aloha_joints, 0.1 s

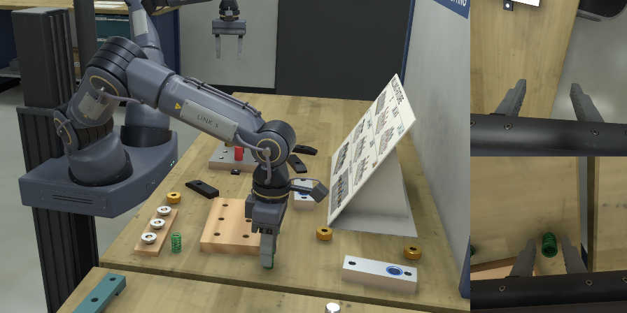R joints 32 46 23 65 -38 70 -4, 559 -421 29, 0 0 -100, 0 -100 0, 35. L joints -48 -34 -50 101 -46 100 -87, 241 458 224, 0 0 -100, -99 -15 1, 61. Torso joints 448. Base. Camera 695 -1230 559, -23 90 -38, 97 25 1
[-0.835, -0.588, -0.872, 1.766, -0.800, 1.741, -1.515, 0.55, 0.561, 0.795, 0.404, 1.131, -0.664, 1.229, -0.065, 0.32, 0.448, 0.000, 0.000, 0.000]

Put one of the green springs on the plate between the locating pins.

[-0.835, -0.588, -0.871, 1.766, -0.800, 1.741, -1.514, 0.55, 0.562, 0.797, 0.402, 1.134, -0.665, 1.221, -0.064, 0.14, 0.448, 0.000, 0.000, 0.000]
